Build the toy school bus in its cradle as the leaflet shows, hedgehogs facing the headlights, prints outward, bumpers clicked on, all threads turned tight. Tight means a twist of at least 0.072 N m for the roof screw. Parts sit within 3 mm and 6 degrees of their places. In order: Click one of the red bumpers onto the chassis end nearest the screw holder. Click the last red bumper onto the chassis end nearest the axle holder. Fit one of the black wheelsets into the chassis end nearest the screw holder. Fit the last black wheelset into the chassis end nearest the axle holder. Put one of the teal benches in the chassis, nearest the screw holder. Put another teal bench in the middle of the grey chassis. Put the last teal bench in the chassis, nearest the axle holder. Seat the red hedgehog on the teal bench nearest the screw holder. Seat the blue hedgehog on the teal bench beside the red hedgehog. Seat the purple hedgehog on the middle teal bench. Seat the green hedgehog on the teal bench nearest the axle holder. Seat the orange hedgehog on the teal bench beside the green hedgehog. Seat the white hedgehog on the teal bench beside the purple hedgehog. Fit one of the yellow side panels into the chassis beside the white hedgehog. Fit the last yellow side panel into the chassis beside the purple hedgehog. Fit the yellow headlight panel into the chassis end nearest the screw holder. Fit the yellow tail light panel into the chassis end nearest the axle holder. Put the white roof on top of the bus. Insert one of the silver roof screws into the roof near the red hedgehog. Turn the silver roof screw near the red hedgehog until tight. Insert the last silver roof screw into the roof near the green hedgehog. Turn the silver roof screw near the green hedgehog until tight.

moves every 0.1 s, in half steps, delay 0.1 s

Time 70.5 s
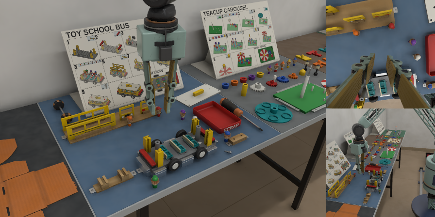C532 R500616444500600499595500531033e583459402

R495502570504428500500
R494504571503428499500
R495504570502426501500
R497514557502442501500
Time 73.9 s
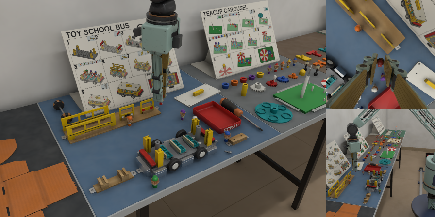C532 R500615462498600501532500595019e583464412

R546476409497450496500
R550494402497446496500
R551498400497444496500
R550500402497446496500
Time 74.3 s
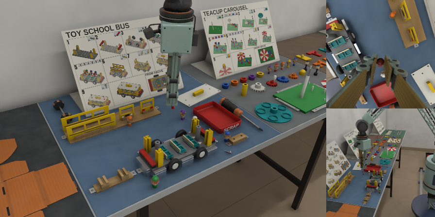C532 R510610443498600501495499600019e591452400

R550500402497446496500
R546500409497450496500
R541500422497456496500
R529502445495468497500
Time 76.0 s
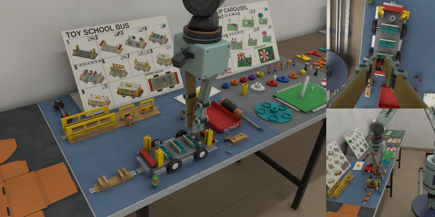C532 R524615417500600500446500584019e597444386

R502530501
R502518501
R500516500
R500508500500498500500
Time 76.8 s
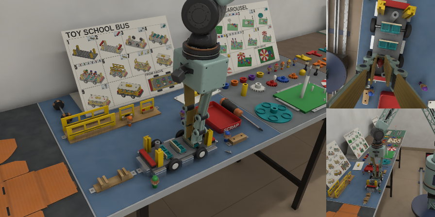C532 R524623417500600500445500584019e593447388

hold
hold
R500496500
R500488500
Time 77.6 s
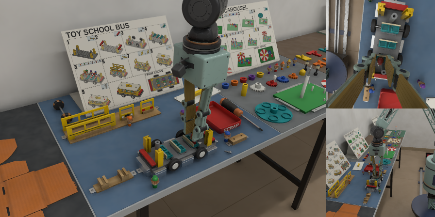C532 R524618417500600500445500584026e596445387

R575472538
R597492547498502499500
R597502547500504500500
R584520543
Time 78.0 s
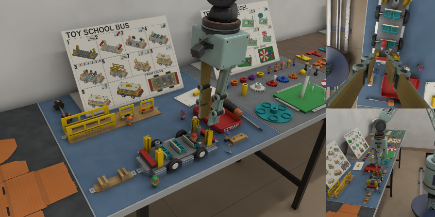C532 R537610423499600500447500585029e609438388

R566536533502502496500
R543552521
R523556512
R511548506
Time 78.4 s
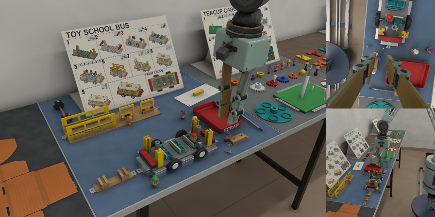C532 R551616430498600499448500585029e613437394

R504534502
R503516499
R500506500
hold
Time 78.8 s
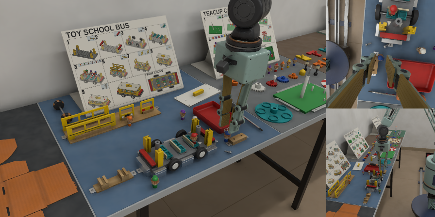C532 R552624431500600500448500585029e608441397

hold
R500508500
R500518500
R500530500
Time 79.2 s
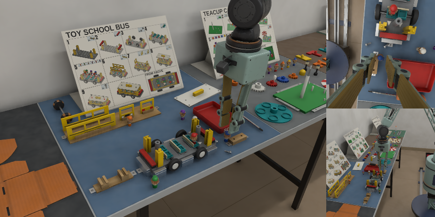C532 R552624431500600500448499585029e608441397

R500532500
R500528500
R500520500
hold
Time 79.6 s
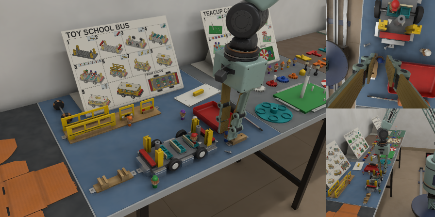C532 R552631431500600500448500585029e603444400

hold
hold
R500500500500500500487
hold
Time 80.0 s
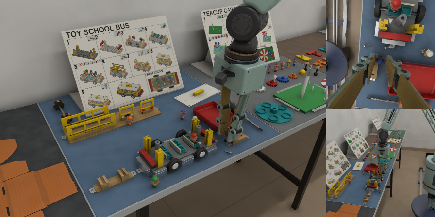C532 R552632431500600500448500585029e603445400

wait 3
R500500500500500500495
hold
hold
R500488500
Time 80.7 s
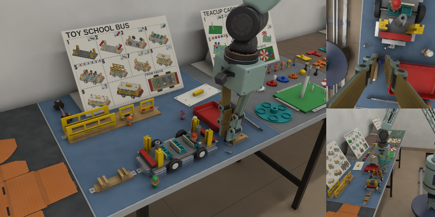C532 R552632431500600500448500585020e603445400

R497472501
R492448502
R483430507
R460424515
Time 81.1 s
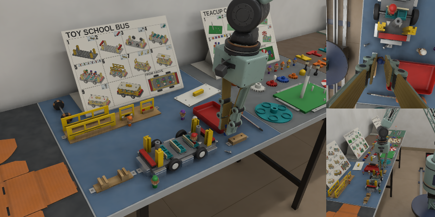C532 R551624432499600501448499585020e606442398

R434434526
R411460534
R401484538
R392500540
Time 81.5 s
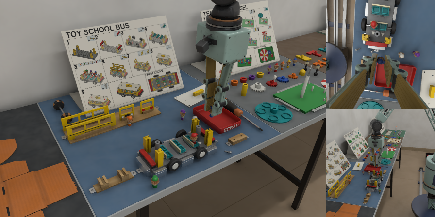C532 R537612437501600500448500585020e608441395

R397506540
R408520537
R422536531
R443550522
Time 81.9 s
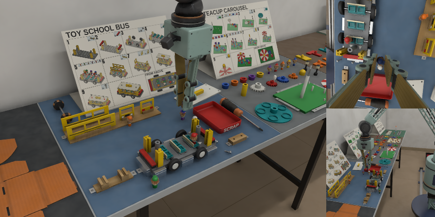C532 R517614445502600499448502585020e594451401

R464558512
R481560506
R492556502
R498540499
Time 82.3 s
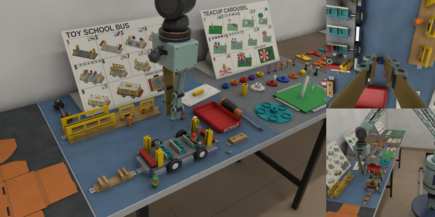C532 R510625448501600500448501585020e585459406

R500528500
R500518500
R500514500
R501508498
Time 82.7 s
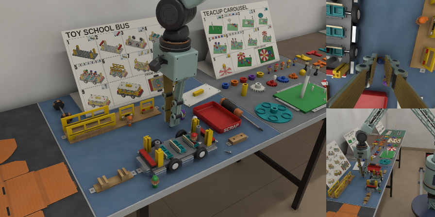C532 R510631448500600500448500585020e582462407

hold
hold
hold
R499500502500500500513
hold
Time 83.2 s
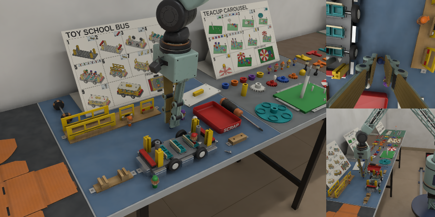C532 R510632448500600500448500585020e582462407

hold
hold
hold
hold
R501492498
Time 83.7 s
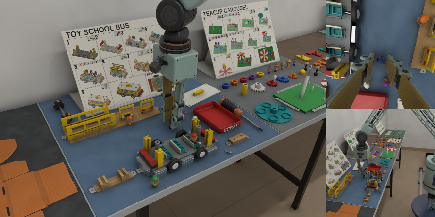C532 R510632448500600500448500585033e582463407

R500478500
R503466495510494507503
R505462487527482521500
R506466480536476526500
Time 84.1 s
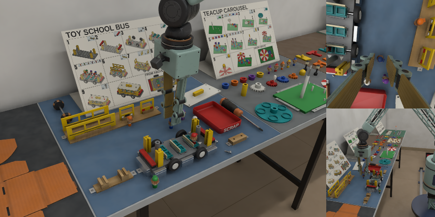C532 R510627447496600505445494584034e584459405

R505480482533480522500
R502496488522486514500
R500498491511492508500
R499500497
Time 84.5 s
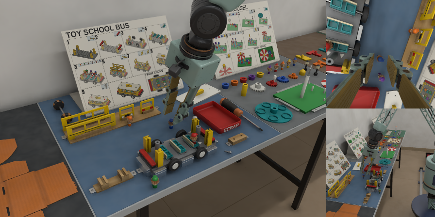C532 R511624444480595523438469572037e592449394

hold
hold
R499508502499498497500
R495518504
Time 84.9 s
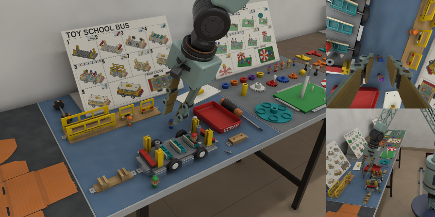C532 R511624444479595523437468571037e593449394

R492530507500498500500
R492534507
R494528506500498500500
R495518504
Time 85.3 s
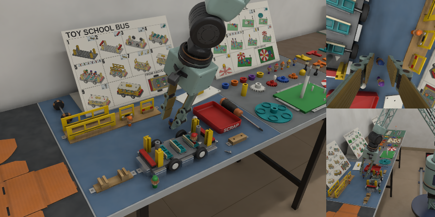C532 R509630445479595523436469570037e589453396

R499510502
hold
hold
R500498500500500500482
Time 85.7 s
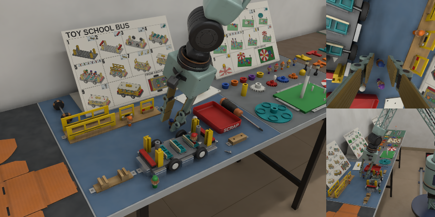C532 R509632445479595523436469570037e587454397

hold
hold
hold
hold
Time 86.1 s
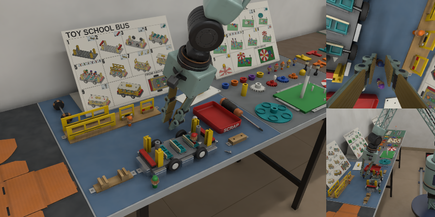C532 R509632445479595523436469570023e587454397

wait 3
R500488500
R500474500
R502448496500508500500
R503430490496518500500
R510426478493538496500
